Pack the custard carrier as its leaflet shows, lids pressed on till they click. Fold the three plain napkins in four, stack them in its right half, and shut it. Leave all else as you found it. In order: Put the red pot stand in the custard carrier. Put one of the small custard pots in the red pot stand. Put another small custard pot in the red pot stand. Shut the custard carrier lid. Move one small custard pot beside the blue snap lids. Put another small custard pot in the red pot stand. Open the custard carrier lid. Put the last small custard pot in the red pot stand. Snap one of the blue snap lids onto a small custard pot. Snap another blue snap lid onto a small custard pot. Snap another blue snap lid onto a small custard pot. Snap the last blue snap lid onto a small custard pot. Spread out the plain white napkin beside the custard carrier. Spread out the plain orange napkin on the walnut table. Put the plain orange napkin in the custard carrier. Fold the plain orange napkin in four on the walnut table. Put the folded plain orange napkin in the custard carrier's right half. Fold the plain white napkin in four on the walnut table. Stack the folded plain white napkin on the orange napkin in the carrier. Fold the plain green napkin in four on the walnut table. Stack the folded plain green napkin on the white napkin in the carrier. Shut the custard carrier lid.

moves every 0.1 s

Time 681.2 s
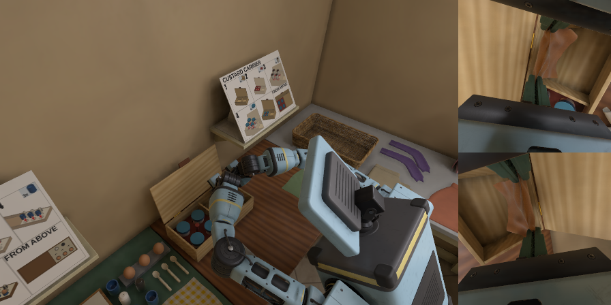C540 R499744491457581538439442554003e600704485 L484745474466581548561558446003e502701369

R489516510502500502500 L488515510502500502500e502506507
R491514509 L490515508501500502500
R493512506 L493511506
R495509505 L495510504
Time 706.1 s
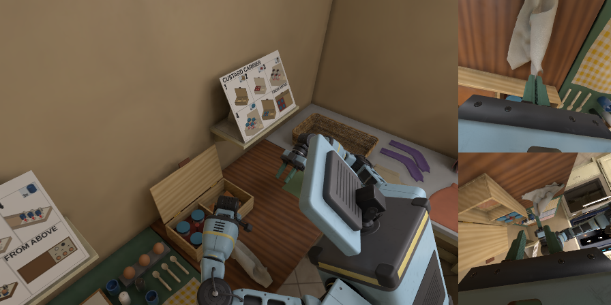C540 R558724474443549435569487429037e657735507 L502751416500600500438500422002e493705339

R500500498498499503500 L508477501500487500500
R501499498499499504500 L510478502500486500500
R501499499498499504500 L510478502500486500500
R500499499498500504500 L509478502499486500500
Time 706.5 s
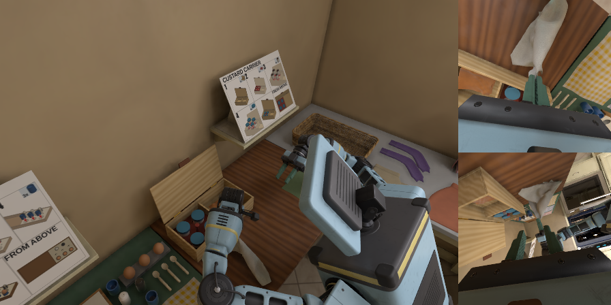C540 R559724473441545433571489430037e659737507 L506743416500600500453500412002e494700341

R500500498498500503500 L509477502499486500500e504485506
R501500498499499503500 L510478503500486500500e505483506
R501499498499499504500 L510478503500486500500
R500498498498499504500 L509478504500486500500
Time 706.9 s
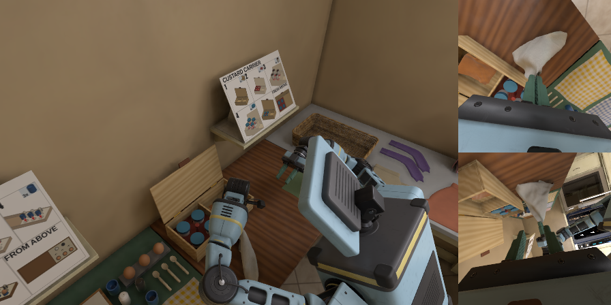C540 R559724473439539431572492431037e660740507 L510731418499600500476500403002e496694343

R500500498498499503500 L509479504500485500500
R500500498498499503500 L510480505499485501500
R500499498498500503500 L510480506499486501500
R500499498499500503500 L510480507499486501500
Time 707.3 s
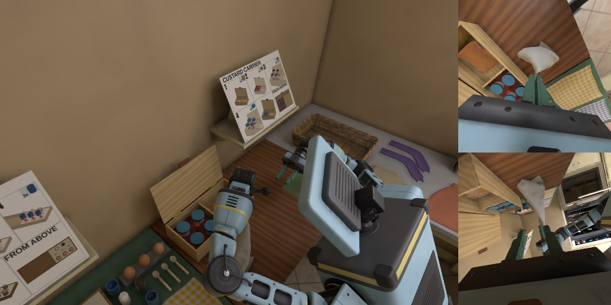C540 R559723472438535430573493432037e661742506 L515722420498600498499498400002e498688348

R500500498499499503500 L510481507499485501500
R499499498498499503500 L510481508499485501500
R499499498498500503500 L509482508499485502500e510484511
R500499498499500503500 L510482508499485502500e511483510
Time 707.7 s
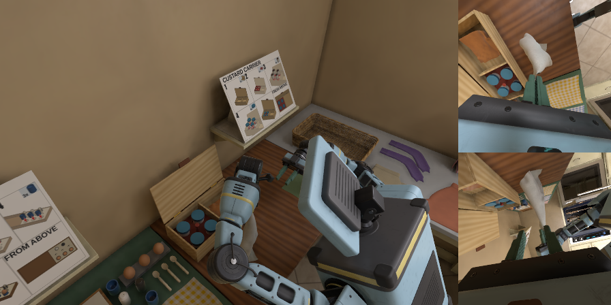C540 R558723471437531429574495433037e661744505 L518715423497600496519497402002e502682353

R501500497499499503500 L510481508500486502500e511484510
R500500497498499504500 L510482508499486502500e512485512
R499499497498500504500 L509484509499486502500
R499499497498500503500 L510485509499486502500
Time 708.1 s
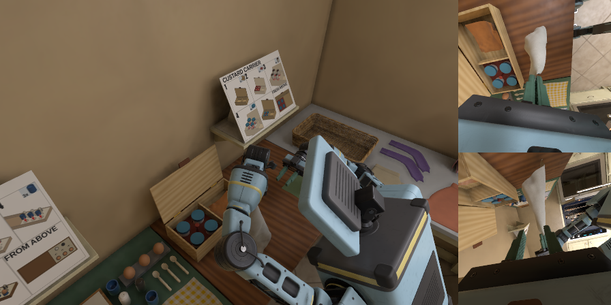C540 R558723470436525427574497433037e662746504 L523706427494600494543497410002e507675358

R500499497498500503500 L510485509499486503500
R500500497498500503500 L509485510499487503500
R499500497498499503500 L509487510499487503500
R499499497498499503500 L508487510499487503500
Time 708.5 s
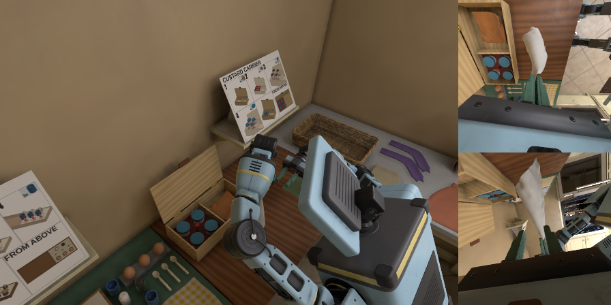C540 R558723468435520426575498434037e662748503 L527701431492599491559498419002e513670365

R499500497498500503500 L508488509499488503500
R500500498498500503500 L507489508499489503500
R500499498 L506491506499491503500e513491508
R500500498499500502500 L505494505499493502500e511492506
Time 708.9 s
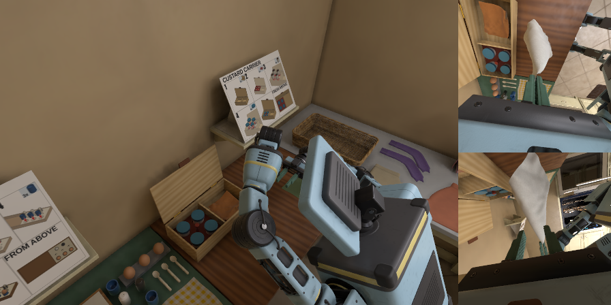C540 R558722467435516426575500434037e662750502 L530695435489599488573500431002e520666370

L503495503500495501500
R500500499 L502497502
L501499501500499500500
hold
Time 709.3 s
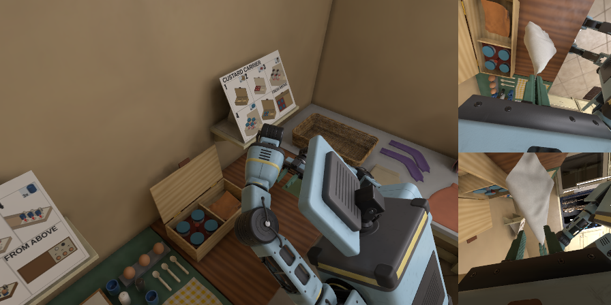C540 R558722467435515426575500434037e662751502 L531694436489599487575500434002e522665371

L500500500
hold
hold
hold
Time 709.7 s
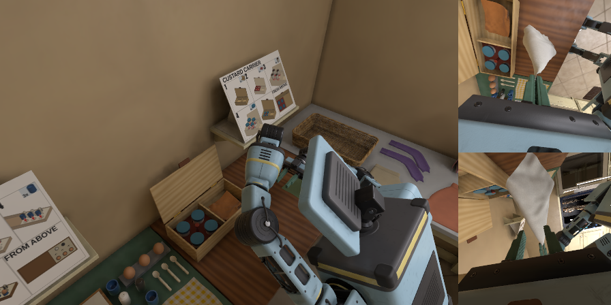C540 R558722467435515426575500434037e662751502 L531694436489598487575500434002e522665371

hold
hold
hold
hold
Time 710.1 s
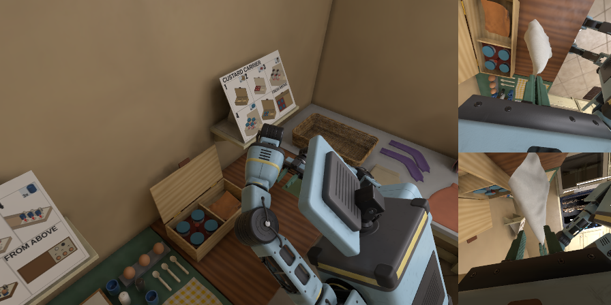C540 R558722467435515426575500434037e662751502 L531694436489599487575500434002e522665371

hold
hold
hold
hold
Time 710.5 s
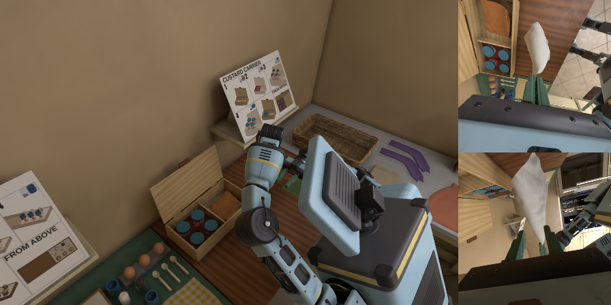C540 R558722467435515426575500434037e662751502 L531694436489599487575500434002e522665371

hold
hold
hold
hold
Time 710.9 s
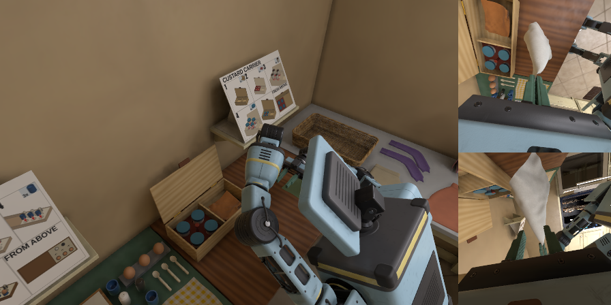C540 R558722467435515426575500434037e662751502 L531694436489599487575500434002e522665371

hold
hold
hold
hold
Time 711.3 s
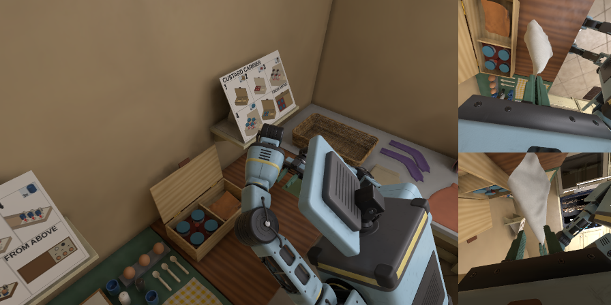C540 R558722467435515426575500434037e662751502 L531694436489599487575500434002e522665371

hold
hold
hold
hold
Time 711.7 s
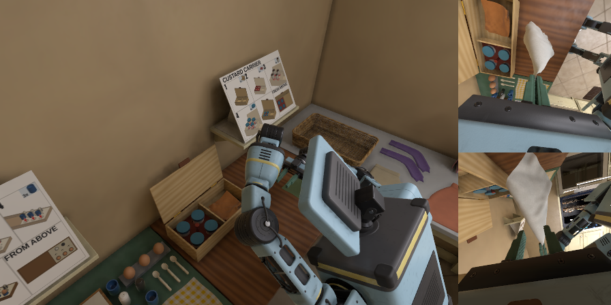C540 R558722467435515426575500434037e662751502 L531694436489599487575500434002e522665371

hold
hold
hold
hold
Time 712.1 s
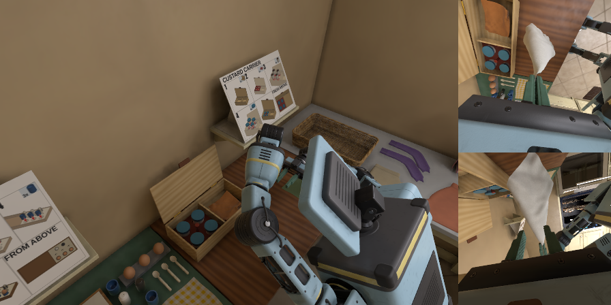C540 R558722467435515426575500434037e662751502 L531694436489599487575500434002e522665371

hold
hold
hold
hold
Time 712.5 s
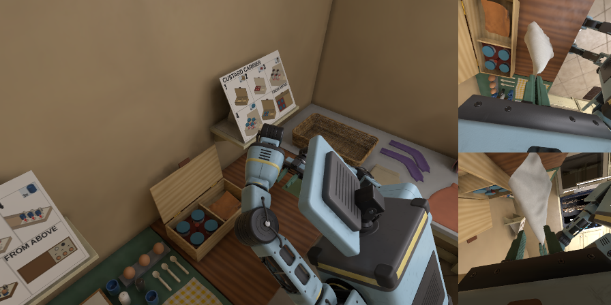C540 R558722467435515426575500434037e662751502 L531694436489599487575500434002e522665371

hold
hold
hold
hold
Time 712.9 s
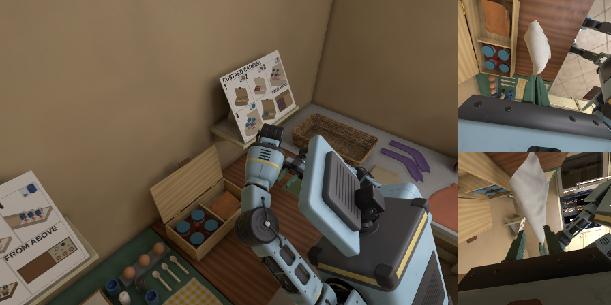C540 R558722467435515426575500434037e662751502 L531694436489599487575500434002e522665371

hold
hold
hold
hold
hold
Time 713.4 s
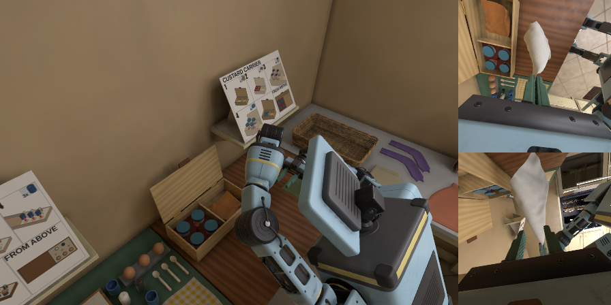C540 R558722467435515426575500434037e662751502 L531694436489599487575500434002e522665371

hold
hold
hold
hold
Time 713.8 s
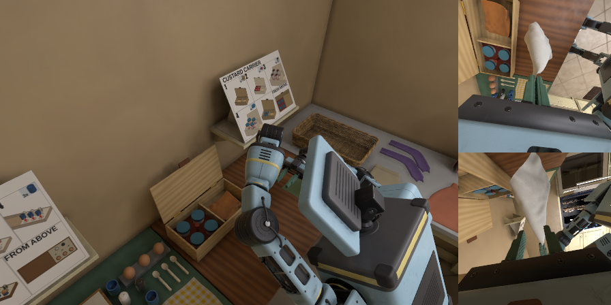C540 R558722467435515426575500434037e662751502 L531694436489599487575500434002e522665371

hold
hold
hold
hold
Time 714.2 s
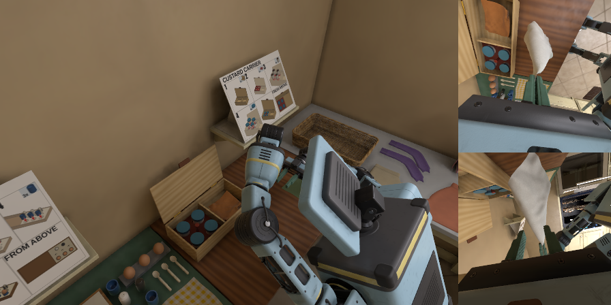C540 R558722467435515426575500434037e662751502 L531694436489599487575500434002e522665371

hold
hold
hold
hold
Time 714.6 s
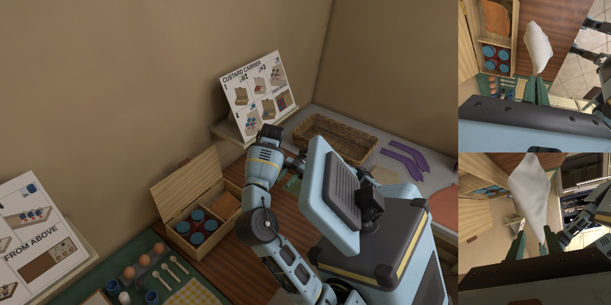C540 R558722467435515426575500434037e662751502 L531694436489599487575500434002e522665371

hold
hold
hold
hold
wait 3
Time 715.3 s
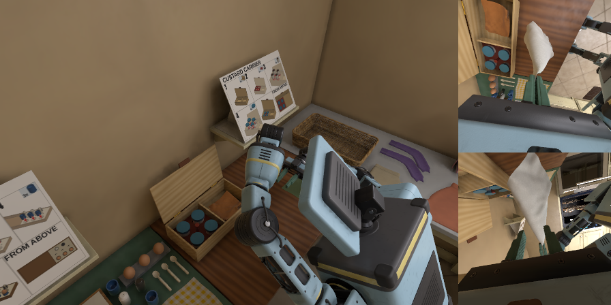C540 R558722467435515426575500434037e662751502 L531694436489599487575500434002e522665371

hold
hold
hold
hold
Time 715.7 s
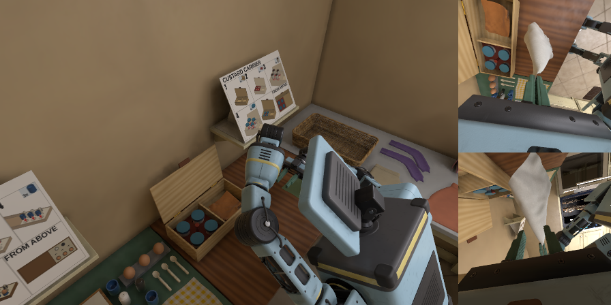C540 R558722467435515426575500434037e662751502 L531694436489599487575500434002e522665371

hold
hold
hold
hold
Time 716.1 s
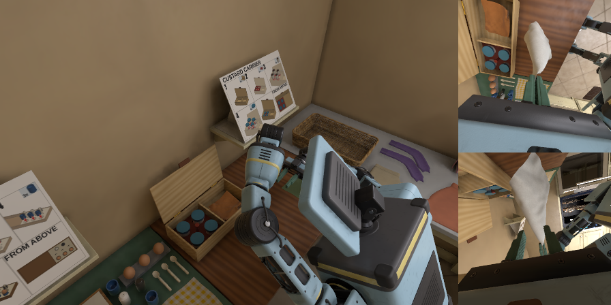C540 R558722467435515426575500434037e662751502 L531694436489599487575500434002e522665371

hold
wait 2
L500500500500499500500
hold
L500500500500498500500
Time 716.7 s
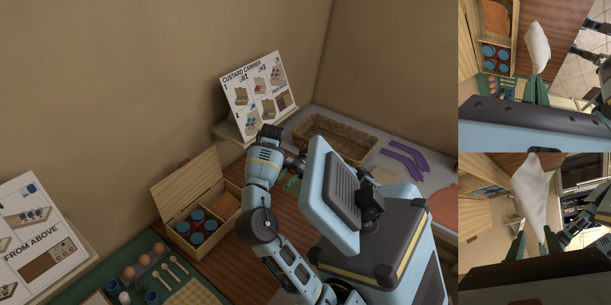C540 R558722467435515426575500434037e662751502 L531694436489599487576500435002e522665371

L500500500500496500500
L500500500500495500500
L500500500500495500500
L500500500500494500500
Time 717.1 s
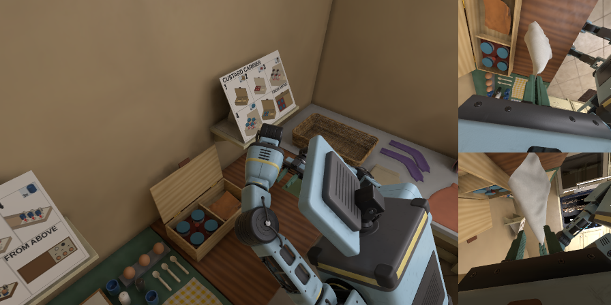C540 R558722467435515426575500434037e662751502 L531694436489599486579500439002e522665372

L500500500500492500500
L500500501500491500500
L500500501500491500500
L500500500500490500500
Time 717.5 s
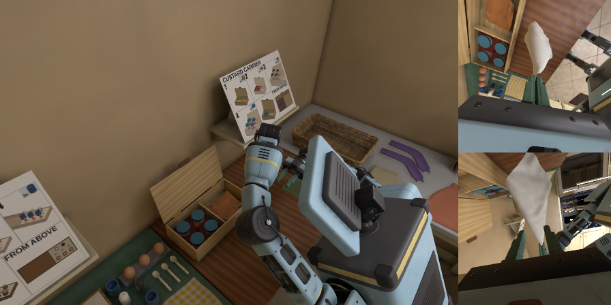C540 R558722467435515426575500434037e662751502 L531694436491598485587500451002e522665372

L500499500500489500500
L500499500500487500500
L500500500500486500500e503497500
L501500500500486500500
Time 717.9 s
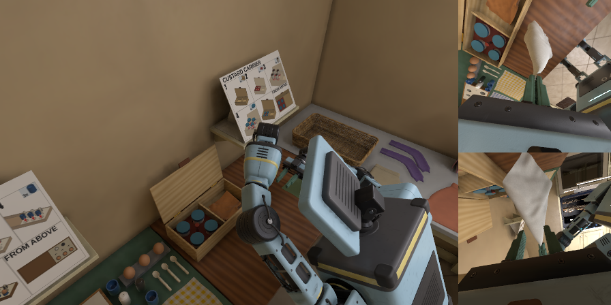C540 R558722467435515426575500434037e662751502 L531694436494598483595500468002e523664372

L501499500500485500500
L500500500500485500500
L500500500500485500500
L500500501500485500500
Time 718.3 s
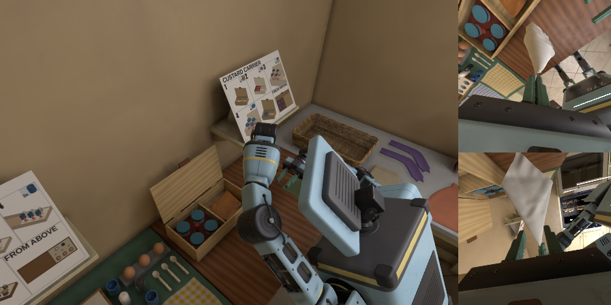C540 R558722467435515426575500434037e662751502 L531694436498598482600500491002e524664373

L500500501500485500500
L500500500500484500500e502497498
L500500500500484500500
L501499500500485500500
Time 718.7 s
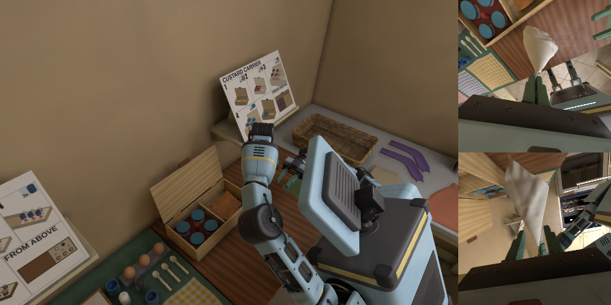C540 R558722467435515426575500434037e662751502 L531694436502598482599501515002e524663372

L501500500500485500500
L500500500501485500500
L500500501501485500500
L500499500500484500500e502496498
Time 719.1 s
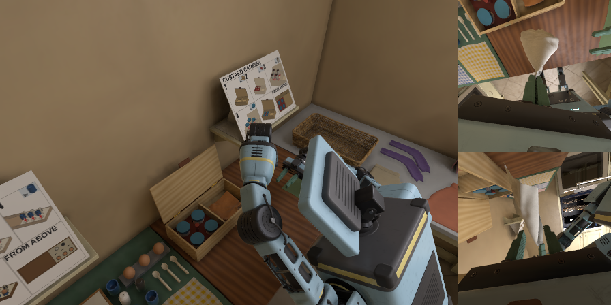C540 R558722467435515426575500434037e662751502 L531694436506599484593500538002e524663371

L500499500500484500500
L501500501500485499500
L500500501500485499500
L500500500500485500500
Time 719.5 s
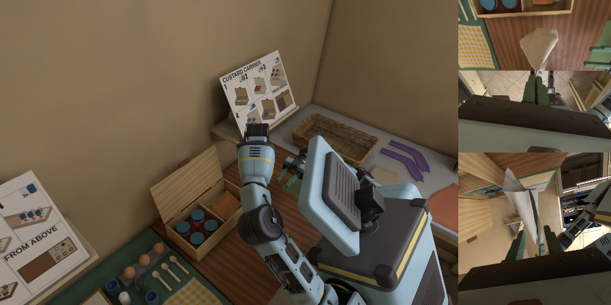C540 R558722467435515426575500434037e662751502 L532694437510598486581500559002e524662370

L500500500500485500500
L501500500500484500500
L501500500500484500500e496502497
L500500500500485500500
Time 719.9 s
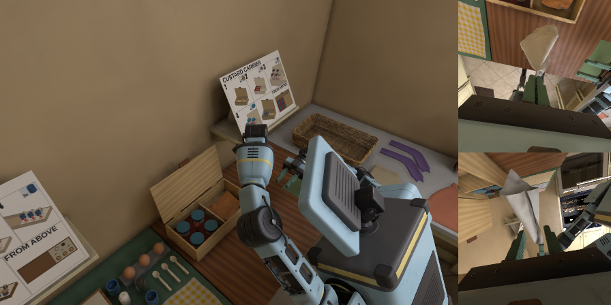C540 R558722467435515426575500434037e662751502 L532694437513598489564500577002e523662369

L500500501500485500500
L500499501500485500500e496501497
L500499500500484500500
L500500500500484500500e494504496
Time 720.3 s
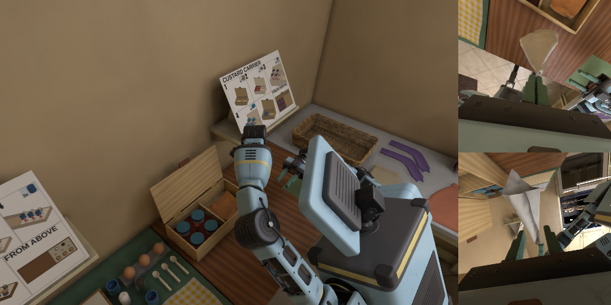C540 R558722467435515426575500434037e662751502 L532694437515599492544501590002e522662367

L501501500500485500500
L500500500500485500500e494505497
L500499501501485500500
L500500501500485500500
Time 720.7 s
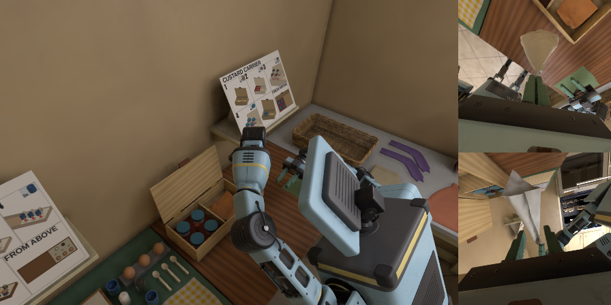C540 R558722467435515426575500434037e662751502 L532694437516599496522500598002e519664366

L501500500500485500500e497501496
L501500500500485500500e494504497
L500500500500486500500
L500500500500488500500
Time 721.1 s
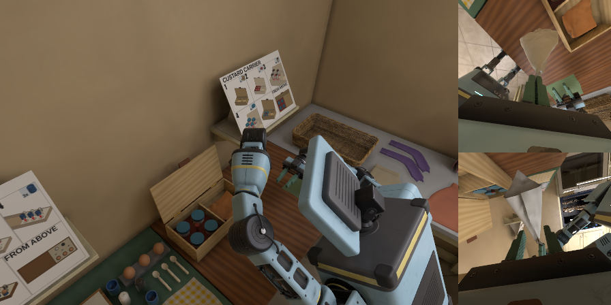C540 R558722467435515426575500434037e662751502 L532694437517599500499501600002e518664364

L500499501500488500500
L500499501500489500500e498502498
L500500500500490500500e495506499
L500500500500491500500
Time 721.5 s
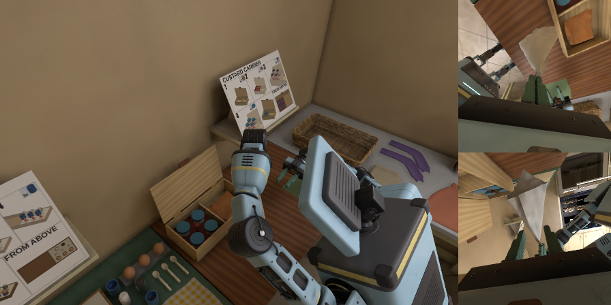C540 R558722467435515426575500434037e662751502 L532694437516599502482501598002e517665363

L500500500500493500500
L500500500500494500500
L500500500501494500500
L500500500501495500500
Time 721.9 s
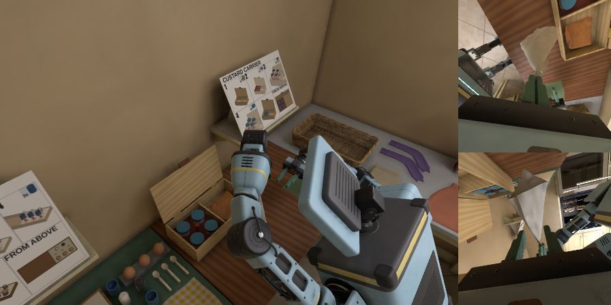C540 R558722467435515426575500434037e662751502 L532694437516599505472500596002e516665362

L500500500500496500500
hold
L500500500500499500500
L500500500500499500500
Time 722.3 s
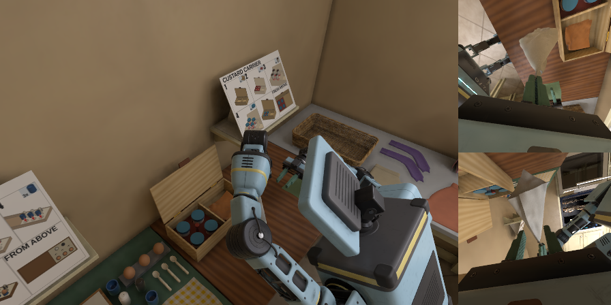C540 R558722467435515426575500434037e662751502 L532694437516599505468500595002e516665362

hold
hold
hold
hold
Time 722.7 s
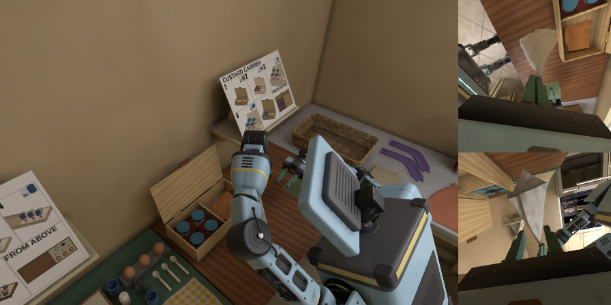C540 R558722467435515426575500434037e662751502 L532694437516599505468500595002e516665362

hold
hold
hold
hold
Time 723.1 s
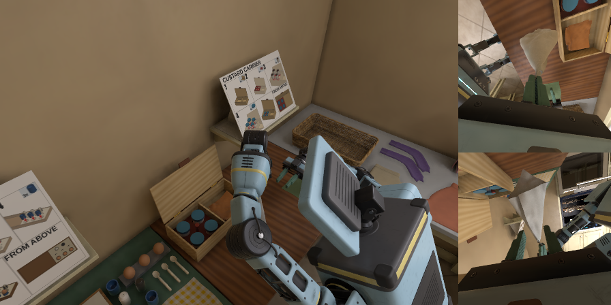C540 R558722467435515426575500434037e662751502 L532694437516599505468500595002e516665362

hold
hold
hold
hold
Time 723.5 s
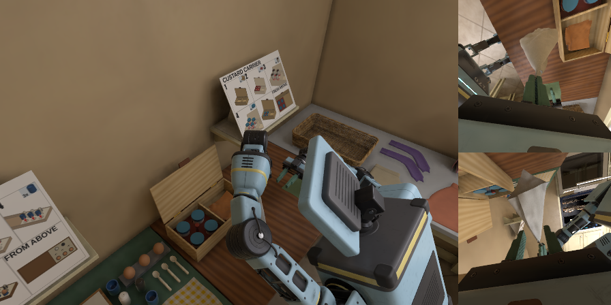C540 R558722467435515426575500434037e662751502 L532694437516599505468500595002e516665362

hold
hold
hold
hold
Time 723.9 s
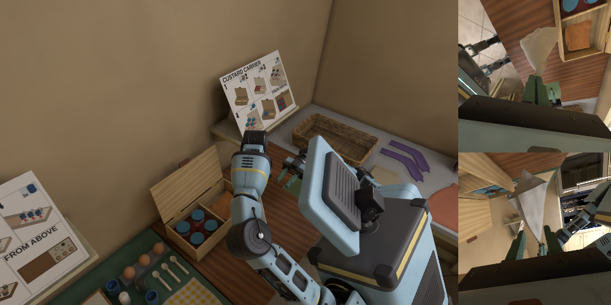C540 R558722467435515426575500434037e662751502 L532694437516599505468500595002e516665362

hold
hold
hold
hold
hold
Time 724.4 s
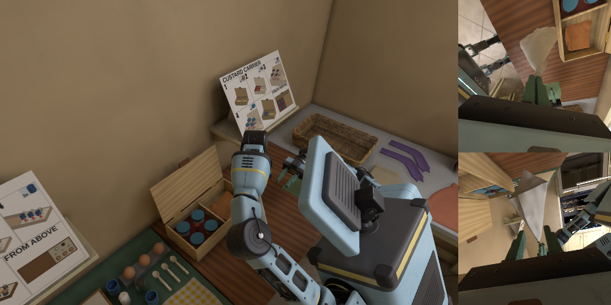C540 R558722467435515426575500434037e662751502 L532694437516599505468500595002e516665362

hold
hold
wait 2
L500500500500501500500
R499501500
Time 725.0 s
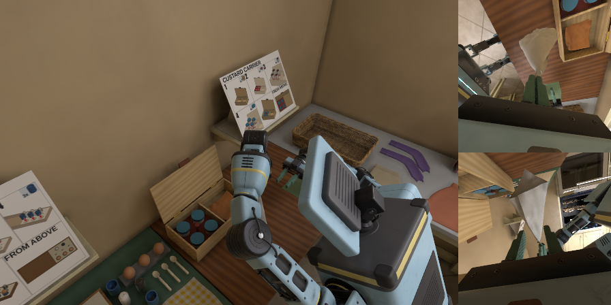C540 R558722467435515426575500434037e662751502 L532694437516599505468500595002e516665362

L500500500500503500500
R499501500500499500500 L500500500500504500500
R499502499 L500500500500505500500
R499503499500499500500 L500500500500507500500
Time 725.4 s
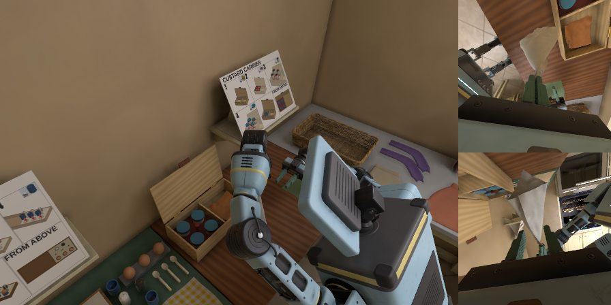C540 R558723467435515425576500435037e662751502 L532694437516599504475500597002e516665362

R499503499 L500500501500508500500
R498503499501498500500 L500500501500509500500
R498504498501498499500 L500500500500510500500
R498504498500498499497 L500500500500511500500
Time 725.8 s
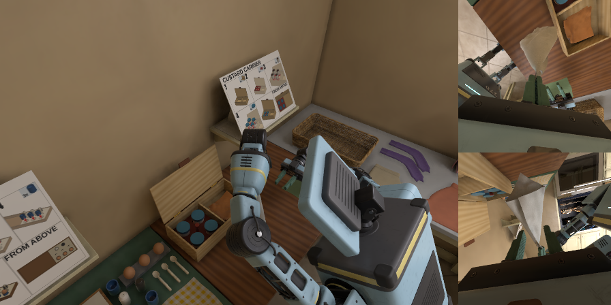C540 R557725466437516424577500437036e660752502 L532694438517599502490500599002e516666364

R497505499501498500497 L500500501500513500500
R497505499501498500500 L500500501500514500500
R498505498501498499500 L500500501500514500500
R497505498501498499500 L500500500500514500500e503500506
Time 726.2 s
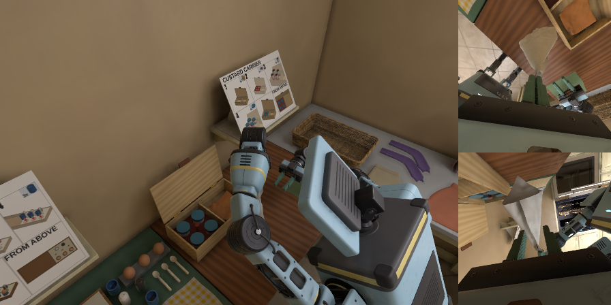C540 R556727465440517422579500439034e658752501 L532694438517599498511500599002e516668367

R497506498501498499500 L500500500500515500500
R497506498 L500500500500515500500
R497505498501498500500 L500500501499515501500
R497505498501497499497 L500500501500515501500
